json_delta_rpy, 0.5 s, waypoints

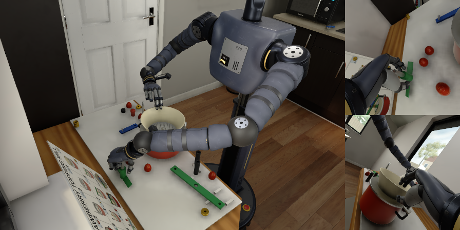R 369 -155 157, 27 66 -70, 29 64 71, 32, tips 14 23 124, 24 70 126, 6 71 126, -10 42 59, -22 40 54. L 634 -3 55, 0 0 -100, -49 87 0, 37, tips 15 -20 125, 24 -71 126, 6 -73 125, -10 -40 66, -21 -39 59. Camera 925 634 827, -51 -62 -59, -80 59 6

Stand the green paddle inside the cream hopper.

{"right": {"position": {"x": 1.7, "y": -35.0, "z": 46.7}, "rotation": {"roll": -8.4, "pitch": 2.4, "yaw": 4.1}, "grip": 0.57, "thumb": {"thumb_x": 0.0, "thumb_y": -12.1, "thumb_z": 0.5}, "index": {"index_x": -0.1, "index_y": 11.8, "index_z": -0.1}, "middle": {"middle_x": 0.0, "middle_y": 11.3, "middle_z": 0.1}, "ring": {"ring_x": 0.0, "ring_y": -0.2, "ring_z": 4.5}, "little": {"little_x": 0.6, "little_y": -0.3, "little_z": 3.9}}, "left": {"position": {"x": 0.5, "y": -0.1, "z": -0.4}, "rotation": {"roll": 0.0, "pitch": -0.1, "yaw": 0.0}, "grip": 0.21, "thumb": {"thumb_x": -0.4, "thumb_y": -8.5, "thumb_z": 0.0}, "index": {"index_x": 0.0, "index_y": 11.4, "index_z": 0.1}, "middle": {"middle_x": 0.0, "middle_y": 7.6, "middle_z": 0.0}, "ring": {"ring_x": 0.0, "ring_y": 0.1, "ring_z": 0.0}, "little": {"little_x": 0.2, "little_y": 0.0, "little_z": 0.0}}}
